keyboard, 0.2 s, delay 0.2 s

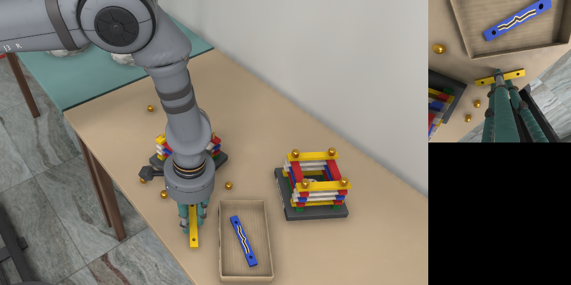R -27 745 449, 0 100 0, 57 0 -82, 27. Camera 760, 3 73 68, 100 -4 0

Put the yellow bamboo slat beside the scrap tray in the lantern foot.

> r11 x9
